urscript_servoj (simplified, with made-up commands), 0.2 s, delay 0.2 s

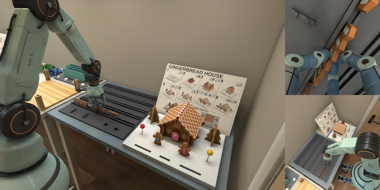R joints 1 16 123 0 31 6, 371 -4 43, 0 0 -100, 99 -12 0, 4, tips 0 -13 146, 6 5 144, -7 5 144. Torso joints 226. Base. Camera -267 -554 573, 81 33 -49, 39 -92 1
servoj([0.0097, 0.2758, 2.1503, -0.0008, 0.5488, 0.1116])
rq_move(248)
set_thumb([0.000, -0.013, 0.146])
set_index([0.006, 0.005, 0.144])
set_middle([-0.007, 0.005, 0.144])
set_torso([0.226])
set_base([0.000, 0.000, 0.0000])

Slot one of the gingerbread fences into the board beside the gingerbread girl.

servoj([0.0180, 0.2157, 2.1440, 0.0015, 0.6144, 0.1015])
rq_move(255)
set_thumb([0.000, 0.002, 0.138])
set_index([-0.003, -0.007, 0.136])
set_middle([0.004, -0.005, 0.136])
